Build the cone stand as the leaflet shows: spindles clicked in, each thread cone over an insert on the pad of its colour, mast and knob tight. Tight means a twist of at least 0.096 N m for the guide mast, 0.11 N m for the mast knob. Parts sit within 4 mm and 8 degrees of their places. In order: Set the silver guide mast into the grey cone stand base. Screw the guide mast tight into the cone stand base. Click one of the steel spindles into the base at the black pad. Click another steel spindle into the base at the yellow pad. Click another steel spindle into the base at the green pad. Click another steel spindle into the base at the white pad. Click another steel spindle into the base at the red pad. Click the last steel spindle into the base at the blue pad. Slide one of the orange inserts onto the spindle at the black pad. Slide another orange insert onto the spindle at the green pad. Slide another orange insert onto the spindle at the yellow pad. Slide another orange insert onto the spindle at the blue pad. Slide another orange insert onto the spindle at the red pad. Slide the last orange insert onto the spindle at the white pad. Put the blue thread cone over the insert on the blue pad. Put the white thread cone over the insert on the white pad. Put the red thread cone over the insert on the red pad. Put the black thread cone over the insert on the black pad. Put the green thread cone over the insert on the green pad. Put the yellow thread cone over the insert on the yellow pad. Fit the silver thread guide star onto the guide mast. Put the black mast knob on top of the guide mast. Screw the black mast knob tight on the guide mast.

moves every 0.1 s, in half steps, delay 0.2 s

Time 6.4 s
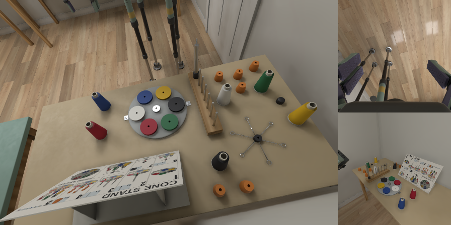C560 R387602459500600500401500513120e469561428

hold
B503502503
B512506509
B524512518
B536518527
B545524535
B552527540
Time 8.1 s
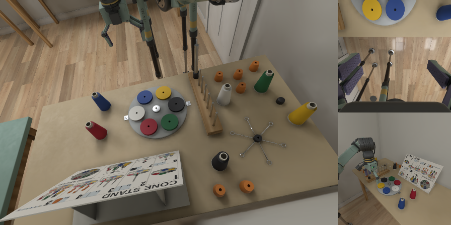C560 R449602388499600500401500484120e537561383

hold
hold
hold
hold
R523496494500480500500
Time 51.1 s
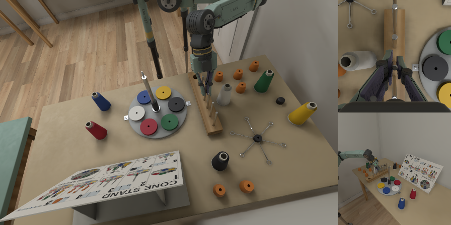C560 R520637346507591458401500484007e580596434

hold
R500482500
R500464500
R500446500e497480492
R496436500
R479428500500494500500
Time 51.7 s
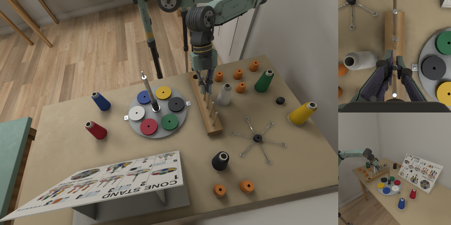C560 R520632346507591458401500484007e580593433

R457428500500488500500
R421444499500482500500
R396472500500476500500
R389510500500474500500
R401540500500478500500
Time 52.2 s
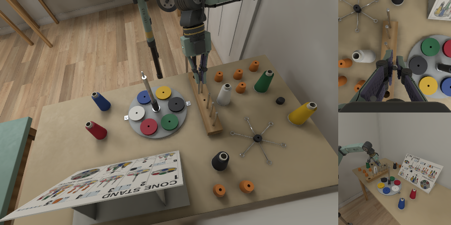C560 R508615346511591459403500474007e573578418

R428558500500484500500
R457562500499490502500
R482552500
R495534502
R499516502
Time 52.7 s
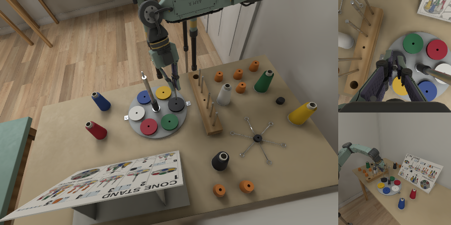C560 R489627346518591461409500459007e563576401

hold
hold
hold
R503500499
R503502499
hold
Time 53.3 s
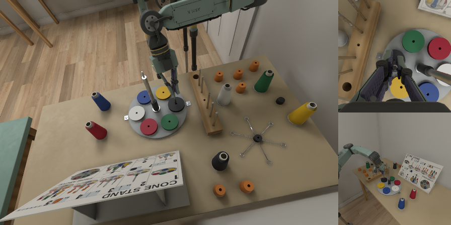C560 R489630346517591461409500459007e563577401

R500504500
R500506500
R500508500
R500508500
R500510500e499512497
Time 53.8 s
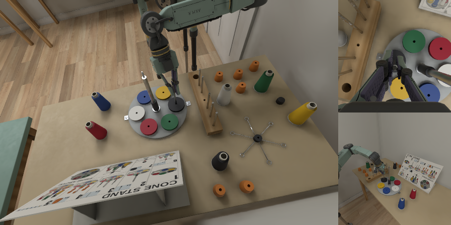C560 R489631346517591461409500459007e564578401

R500508500
hold
hold
R500506500
R500514500
R500520500
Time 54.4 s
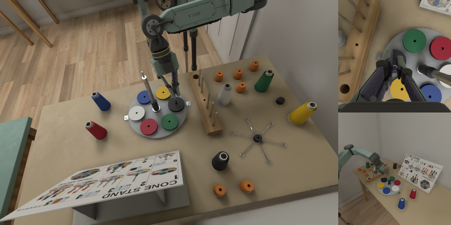C560 R489633346517591461409500459007e564579401

R499520502
R499516502
hold
hold
hold
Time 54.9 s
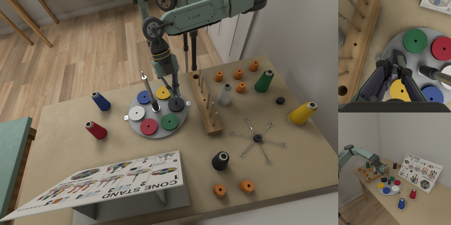C560 R489635346517590460409499459007e564580401

R500504500
R499496502
R499494502
hold
hold
R499494502500500500515
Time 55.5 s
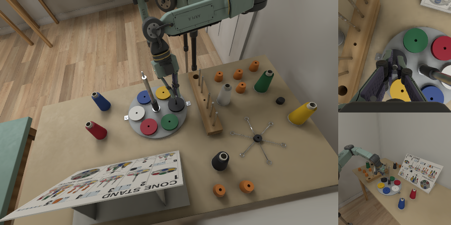C560 R489636346517591461409500459007e564580401

hold
hold
hold
hold
hold
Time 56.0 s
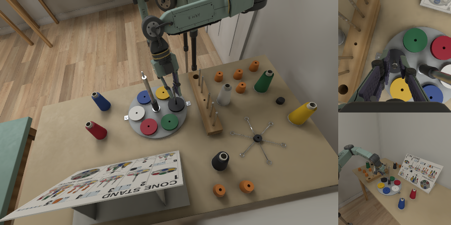C560 R489635346517591461409500459022e564580401

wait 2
R501488498
R500474500
R500460500
R503450499
R520440492
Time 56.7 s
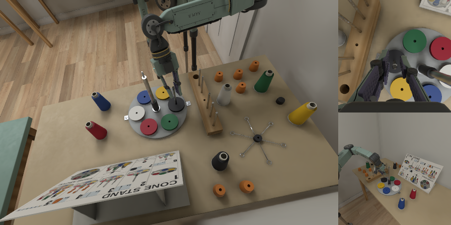C560 R489631346517591461409500459022e563577401

R542432484e515482531
R572442475e529496547
R596464467500500500503e539512559
R609494465
R604516469
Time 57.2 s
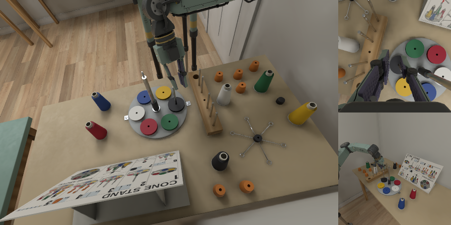C560 R500616342517591461409500459022e569575411

R585524477
R558518485
R529510493
hold
hold
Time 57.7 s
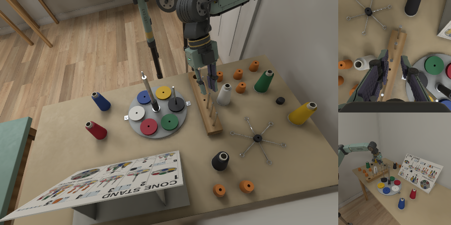C560 R522619336517591461409500459025e575581422

hold
R500524500
R498548499
R500560500
R499558502e503532499
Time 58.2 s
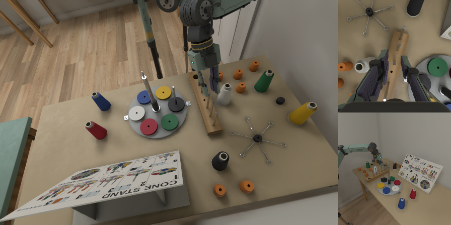C560 R522624336517591461409500459025e576583422

R499552502e503532499
R500542500
R500524500
hold
hold
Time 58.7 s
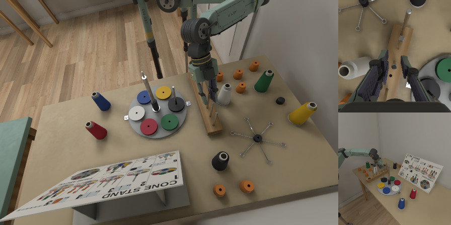C560 R522636336517590461409500459025e577589422

R500500500502500501475
hold
hold
hold
hold
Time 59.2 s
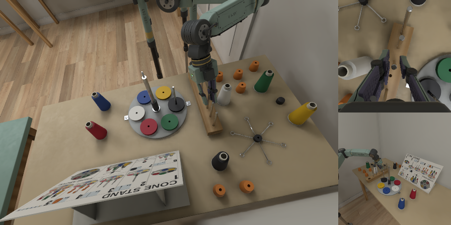C560 R522636336517591462409500459013e576589422

hold
hold
hold
hold
hold
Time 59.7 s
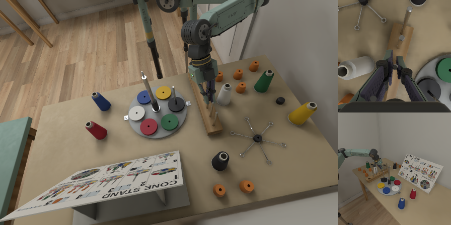C560 R522636336517591462409500459007e576589422

R500484500
R500466500
R500448500
R497436501500498500500
R483424511500494500500
R465422524500488500500
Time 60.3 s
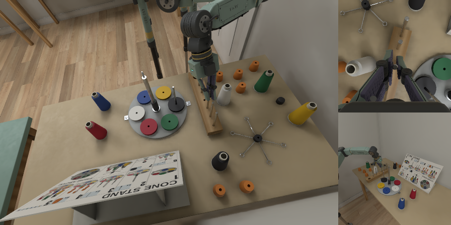C560 R522626336517591462409500459007e576584422

R438434540501480498500e475446466
R418448554501474498500e463444451
R405468561500470500500e454446442
R399488562500470500500
R395508562500470500500
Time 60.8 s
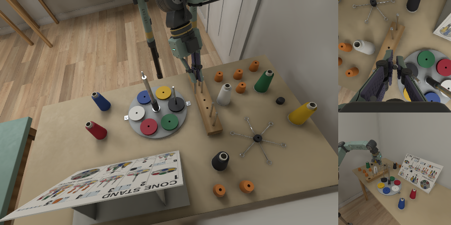C560 R505611347524591465418500443007e568570412

R399526560502470501500
R401544554502470501500
R411558546502472501500
R435564534500478500500
R465564520499486502500
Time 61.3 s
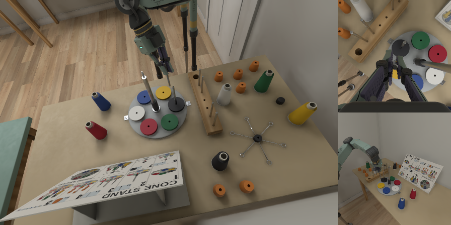C560 R479618362533590473436500423007e548560393

R485550508501494503500
R495534502
R499516502
hold
R500500500
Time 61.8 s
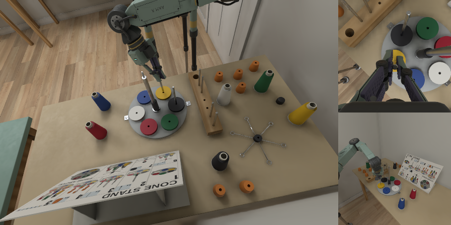C560 R475630364534591476442500419007e543563387

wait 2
R499500497
R500502496
R500504496
R501506498
R500506500
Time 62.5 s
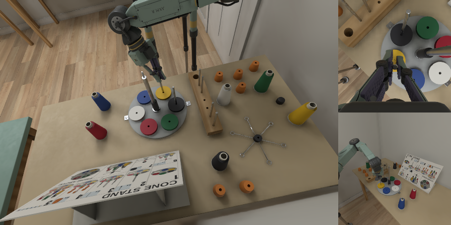C560 R474630364534591476441500419007e543563387

R500508500
R500512500
R500512500
R500512500
R500512500
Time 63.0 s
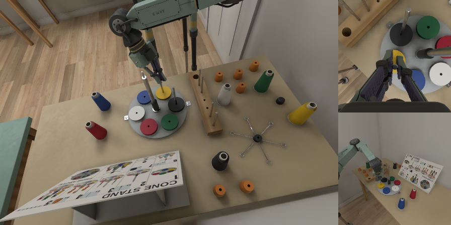C560 R475632363534591475442500419007e543563386

hold
hold
R502496501
R502484501
hold
R500496500
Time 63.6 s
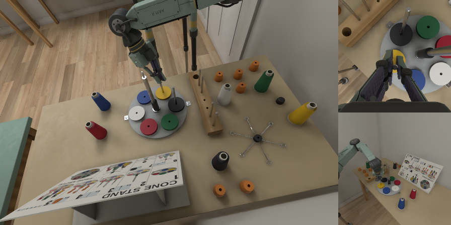C560 R474631364534591475441500419007e543563387

hold
hold
hold
hold
R501502503
R501504503
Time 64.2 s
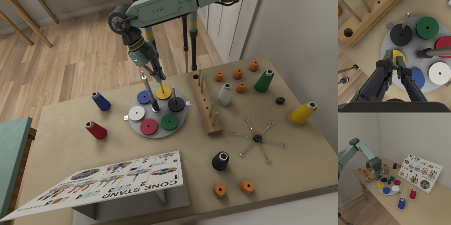C560 R475630364534591476441500419007e543563387

R499506502
R500506500
R500506500
R500510500
R500512500
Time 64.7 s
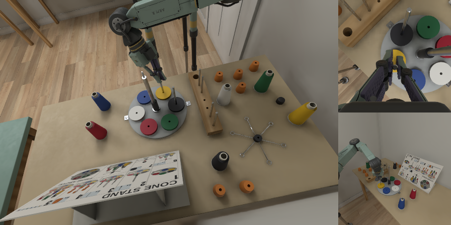C560 R475631364534591476442500419007e543563387

hold
R500502500
hold
hold
R500508500
R500514500
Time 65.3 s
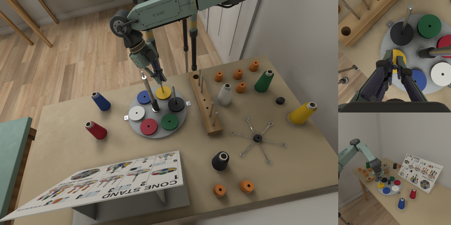C560 R475633364534591476441500419007e543564386

R500520500
R499520502
R500522500
hold
hold
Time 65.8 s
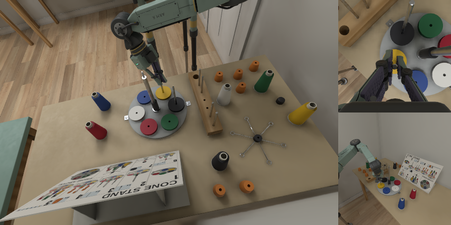C560 R475636364535590475441500419008e542565385

hold
R500502500
R500496500
R500494500
hold
hold
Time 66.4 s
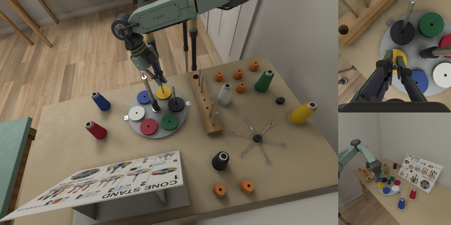C560 R475636364534591476441500419007e543565386

R498494499500500500515
hold
hold
hold
hold
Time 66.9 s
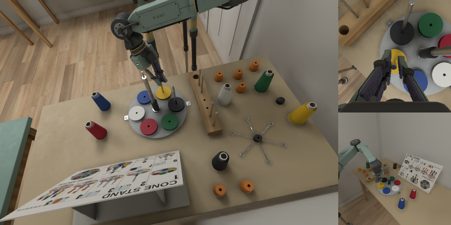C560 R474635364534591476441500419020e542565386

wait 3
R500488500
R500474500
R500460500
R503450499e507486513
R515432492500506500500
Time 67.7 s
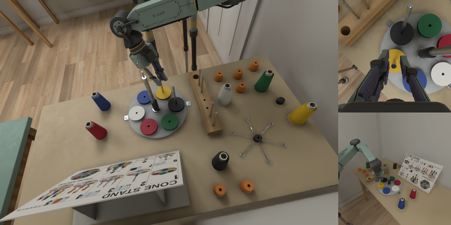C560 R474632364534591476441500419022e543562387

R534420482502514501500
R566430465502522501500
R594452450500528500500
R607478439500530500500
R610496429498530499500
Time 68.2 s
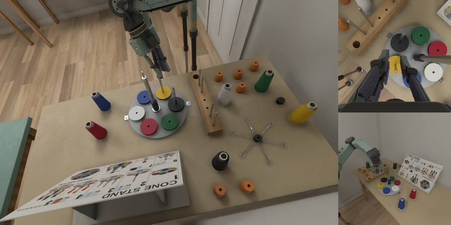C560 R484614359530591472432500426022e556562400

R602510422498528499500
R598518412498528499500
R589524411498526499500
R583526415497526496500
R563524431497520496500
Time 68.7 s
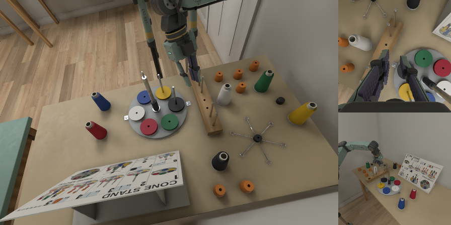C560 R511615339521591465415499447022e570575414

R544518451498514499500
R521510473
hold
hold
hold
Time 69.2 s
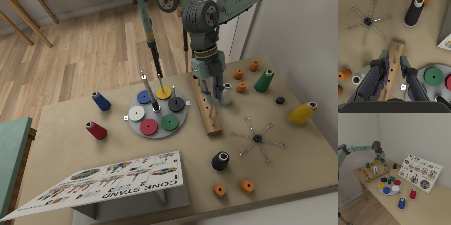C560 R524619325517591462409500458022e572579415

R499524502e504520500
R499548502
R499564502
R499560502
R499554502
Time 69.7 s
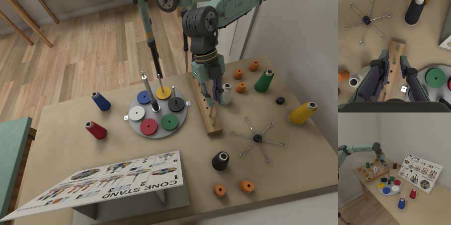C560 R524626325517591462409500458022e573584415

R500542500
R500522500500502500500
R500508500
hold
R500500500500500500478
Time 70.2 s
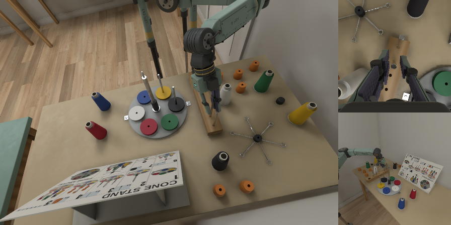C560 R524636326517591462409500459022e574588416

hold
hold
hold
hold
hold
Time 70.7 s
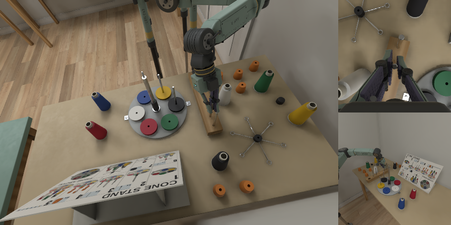C560 R523636326517591462409500459007e574588416

hold
hold
R500482500
R500464500
R500446500
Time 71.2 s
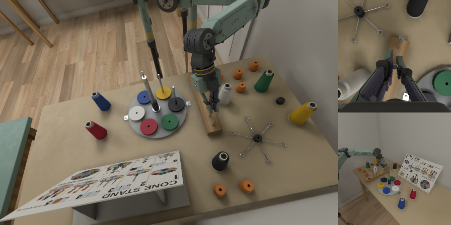C560 R524635326517591462409500459007e574587416

R496436500
R480424499500512500500e492470494
R457420500500526500500e489474487
R424434498500542500500
R398456496500550500500
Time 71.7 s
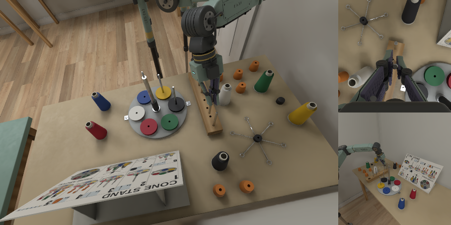C560 R519618326513591460405500468007e572580414

R383482495500556500500
R382506497500556500500
R390536499499556502500
R405556500499550502500
R432568500499540502500e486552470
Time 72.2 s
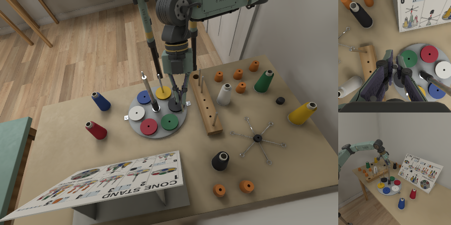C560 R491615325494591459401501515007e565580403

R462564500500524500500
R484552501
R496534500500504500500
R500516500
R502506501
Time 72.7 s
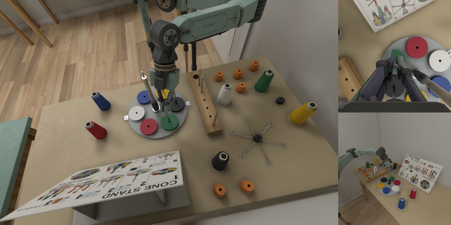C560 R480629325485591460407500535007e563589399

hold
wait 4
R501502498
R501504498
R500504500
R500506500
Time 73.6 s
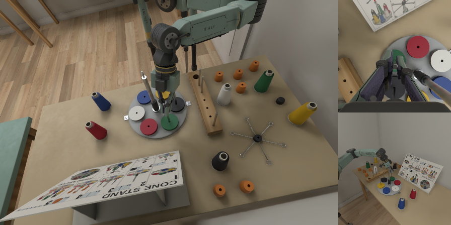C560 R481630325485591461407500536007e564590399

R500508500
R500510500
R500510500
R500508500
hold
